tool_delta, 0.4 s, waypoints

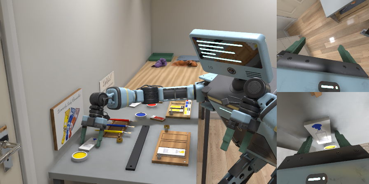R -234 629 1221, -18 87 -46, 93 1 -36, 76. L 311 470 861, -35 92 -20, 72 40 58, 110. Base. Camera 644, 0 30 95, 100 1 0

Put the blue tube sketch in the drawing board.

R500500500500500500488 L500500500 B500500500
